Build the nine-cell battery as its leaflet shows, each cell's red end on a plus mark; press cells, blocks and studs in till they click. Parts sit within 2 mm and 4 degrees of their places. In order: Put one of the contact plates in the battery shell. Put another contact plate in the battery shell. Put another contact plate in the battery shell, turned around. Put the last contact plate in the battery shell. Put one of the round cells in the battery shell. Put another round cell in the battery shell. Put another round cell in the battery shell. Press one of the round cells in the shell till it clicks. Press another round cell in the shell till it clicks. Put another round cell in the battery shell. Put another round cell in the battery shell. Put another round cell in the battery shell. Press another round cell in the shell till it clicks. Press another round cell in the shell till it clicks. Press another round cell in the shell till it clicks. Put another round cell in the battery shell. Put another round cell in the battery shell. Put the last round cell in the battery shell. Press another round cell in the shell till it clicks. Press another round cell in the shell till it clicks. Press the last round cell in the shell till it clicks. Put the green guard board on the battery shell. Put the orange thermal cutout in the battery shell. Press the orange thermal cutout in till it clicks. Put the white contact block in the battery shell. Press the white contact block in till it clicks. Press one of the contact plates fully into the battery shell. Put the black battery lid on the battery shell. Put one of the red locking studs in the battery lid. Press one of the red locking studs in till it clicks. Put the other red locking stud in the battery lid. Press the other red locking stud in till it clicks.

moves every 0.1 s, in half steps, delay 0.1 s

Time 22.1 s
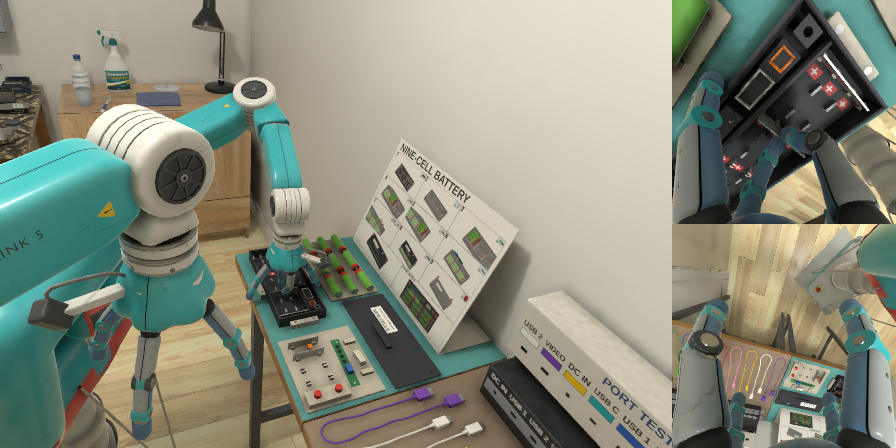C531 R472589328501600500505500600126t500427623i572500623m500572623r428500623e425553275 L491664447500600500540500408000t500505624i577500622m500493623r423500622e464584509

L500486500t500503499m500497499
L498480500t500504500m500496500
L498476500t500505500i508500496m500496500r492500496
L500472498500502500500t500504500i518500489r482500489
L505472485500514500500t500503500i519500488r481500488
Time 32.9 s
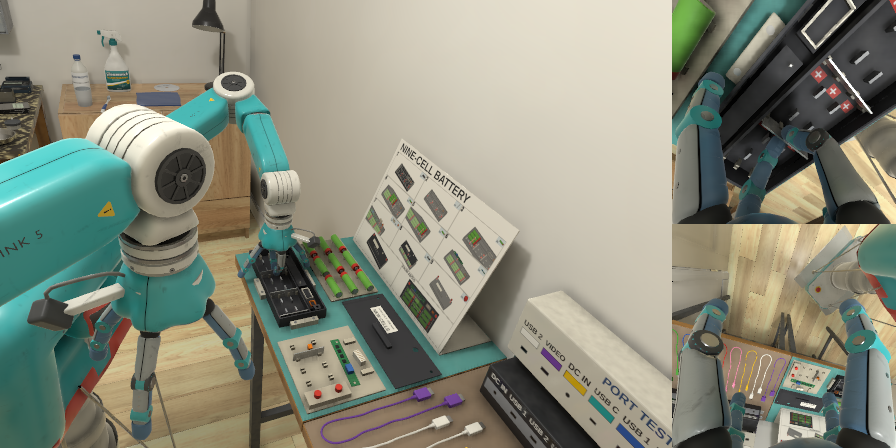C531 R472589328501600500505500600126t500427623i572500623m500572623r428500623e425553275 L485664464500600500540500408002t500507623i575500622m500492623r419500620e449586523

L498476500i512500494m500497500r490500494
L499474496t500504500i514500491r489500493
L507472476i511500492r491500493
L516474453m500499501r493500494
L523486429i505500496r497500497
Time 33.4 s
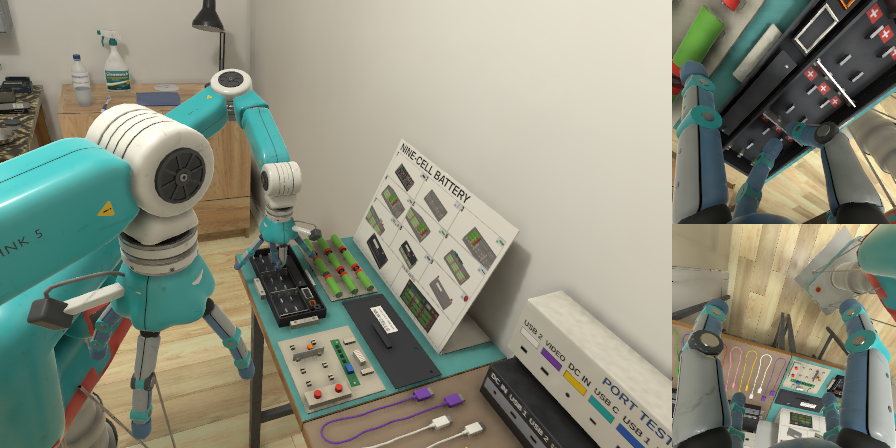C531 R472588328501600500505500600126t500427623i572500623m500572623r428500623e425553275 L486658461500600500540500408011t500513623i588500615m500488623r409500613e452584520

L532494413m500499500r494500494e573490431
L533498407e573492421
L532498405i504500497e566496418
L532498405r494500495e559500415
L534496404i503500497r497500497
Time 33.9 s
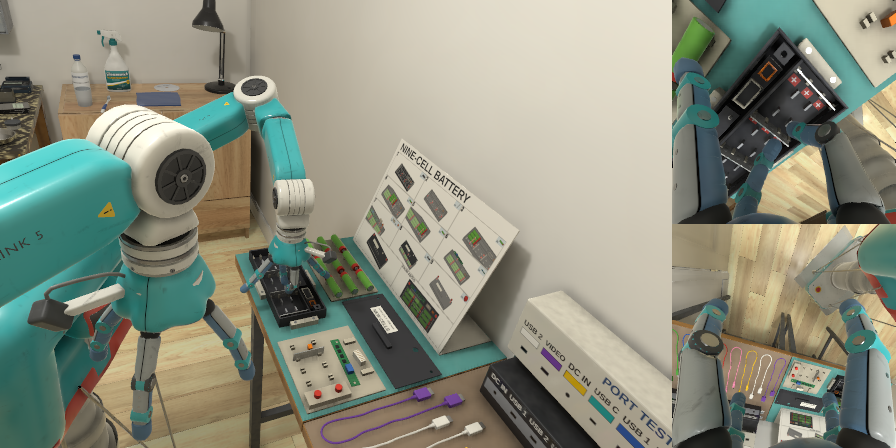C531 R472589328501600500505500600126t500427623i572500623m500572623r428500623e425553275 L495657437500600500540500408012t500513623i591500613m500487623r407500611e470582499

L534496404i503500497r497500497
L533498407i503500497
L528502414i505500496r497500497
L524504425
L519508445
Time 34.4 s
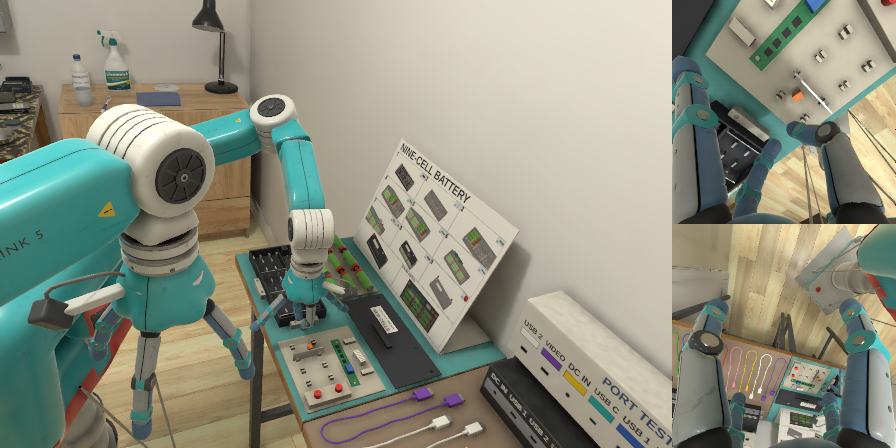C531 R472589328501600500505500600126t500427623i572500623m500572623r428500623e425553275 L504657412500600500540500408012t500513623i593500611m500487623r407500611e480585476

L512508463
L506504480
hold
hold
hold
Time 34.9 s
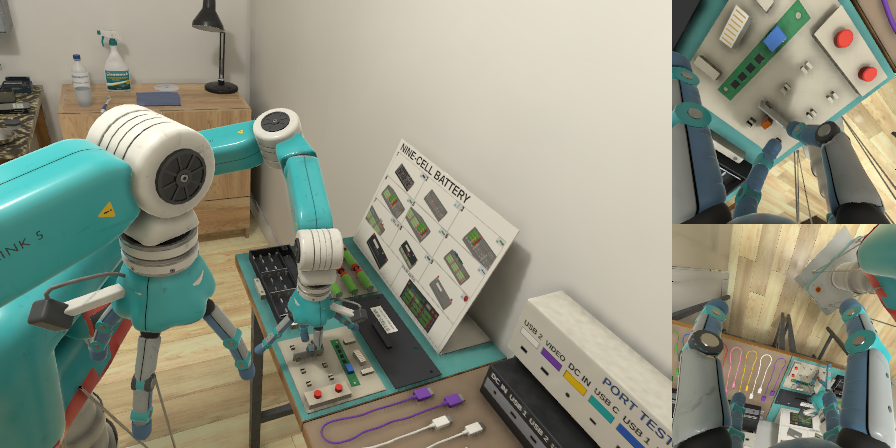C531 R472589328501600500505500600126t500427623i572500623m500572623r428500623e425553275 L506659405500600500540500408012t500513623i596500609m500487623r407500611e482587471

L498512500
L498526500
L498526500
L498518502e502504498
L498508500
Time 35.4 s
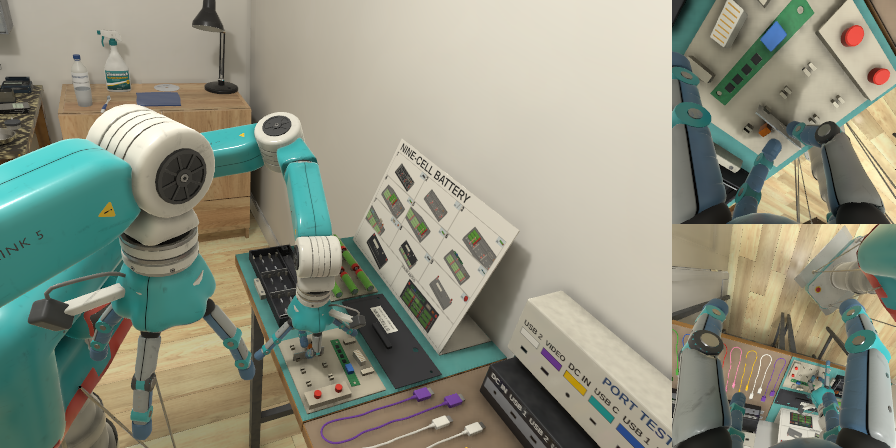C531 R472589328501600500505500600126t500427623i572500623m500572623r428500623e425553275 L506664405500600500540500408012t500513623i596500609m500487623r407500611e483589470

hold
R498498500
hold
Lt500496500m500504500r497500497
Lt500495500
Lt500495500m500505500
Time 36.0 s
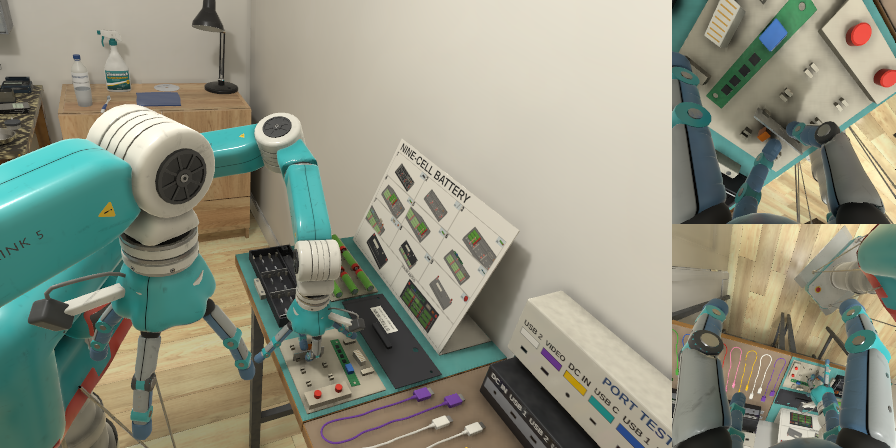C531 R472589328501600500505500600126t500427623i572500623m500572623r428500623e425553275 L506665405500600500540500408009t500511623i596500609m500489623r407500611e483589470

Lt500495500m500505500r497500497
Lt500495500m500505500
Lt500496500m500505500
Lt500498498m500504497r497500497
Lt500495496i498500501m500509494r498500499
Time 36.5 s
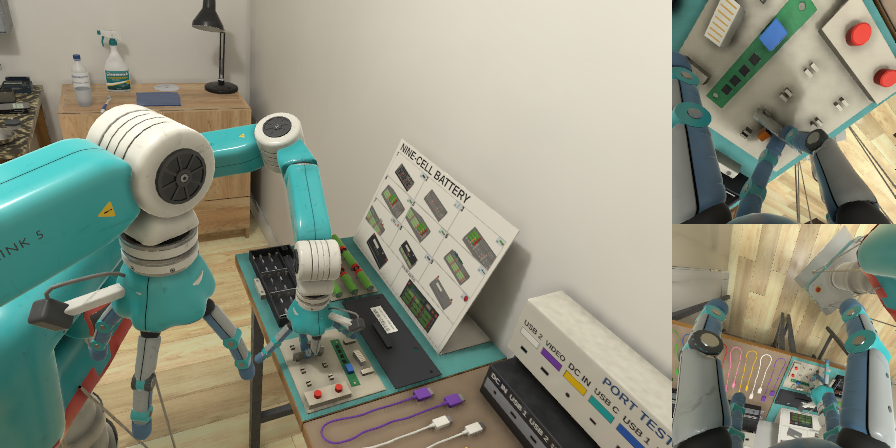C531 R472589328501600500505500600126t500427623i572500623m500572623r428500623e425553275 L506665405500600500540500408000t500505624i596500609m500493624r407500612e483589470

Lt500491494i495500504m500513491r502500501
L498498500i493500505r504500503
Li495500504m500512493r505500504
L498494500i497500502r506500504
L498490500r506500504
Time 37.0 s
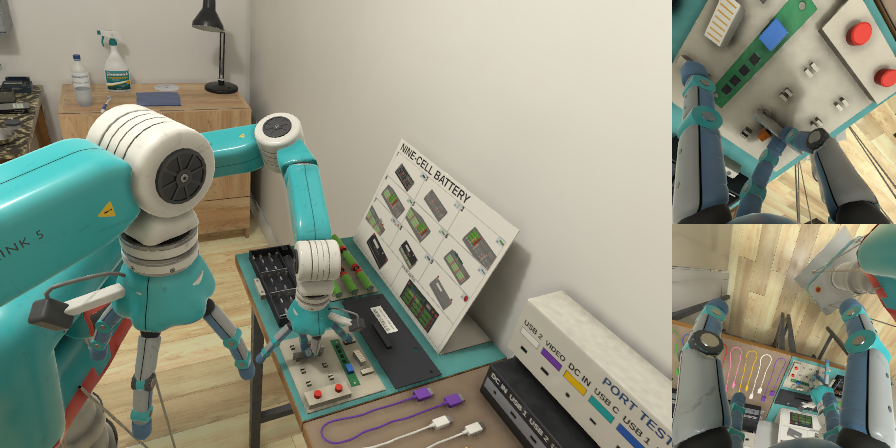C531 R472589328501600500505500600126t500427623i572500623m500572623r428500623e425553275 L506665405500600500540500408000t500505623i587500616m500494622r410500614e483589470

L498482500
L498474502i497500502r506500503
L494466518
L485464536i497500502r505500503
L473474561502500502500r505500503
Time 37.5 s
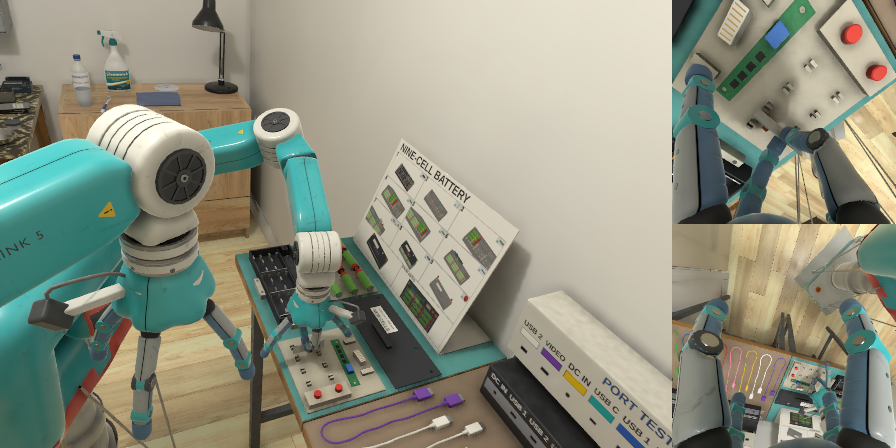C531 R472589328501600500505500600126t500427623i572500623m500572623r428500623e425553275 L505659408500600500540500408000t500505623i583500619m500494622r420500619e481585475

L464488580505500503500
L462496590505500503500r502500501
L461496591505500503500
L461496591507500503500e462488570
L462498590509500504500e459488566
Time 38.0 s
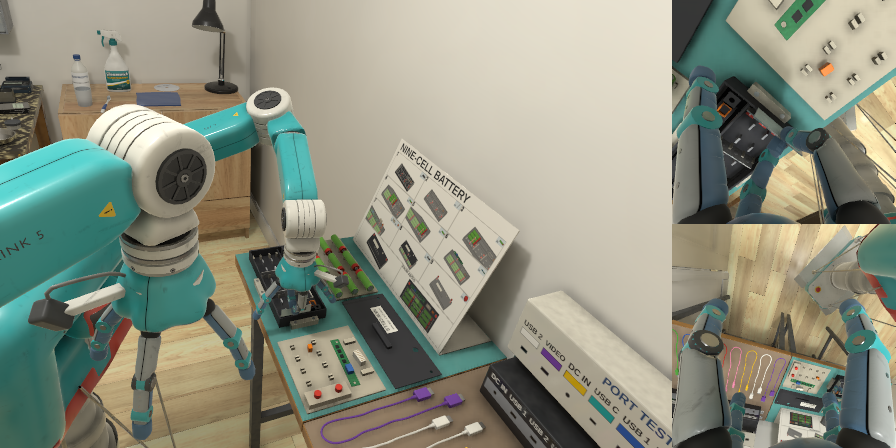C531 R472589328501600500505500600126t500427623i572500623m500572623r428500623e425553275 L497657428499600503540503409000t500505623i582500619m500494622r423500622e474583491

L462498590509500504500e455492567
L460498589507500503500e450498568
L460496589507500503500e445500565
L462496590507500505500e440500562
L462496590507500503500
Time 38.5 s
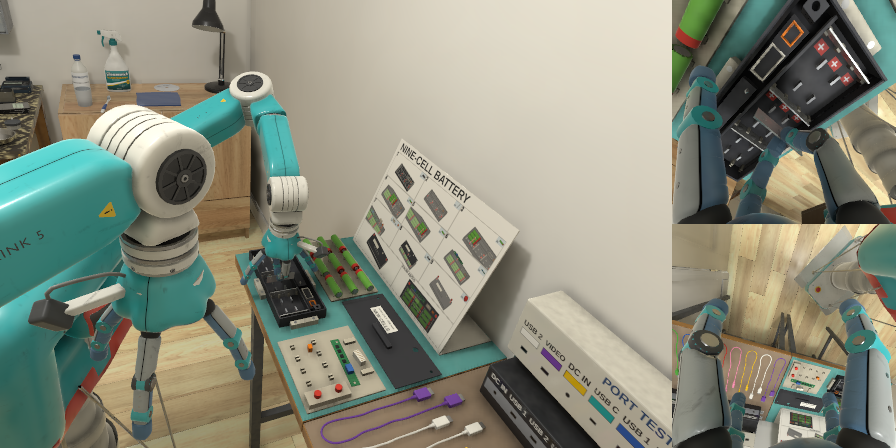C531 R472589328501600500505500600126t500427623i572500623m500572623r428500623e425553275 L487657452496599510540510409000t500505623i582500619m500494622r423500622e461581510

L462498588507500503500
L466500579
L472504568502500502500
L479508552
L483508534
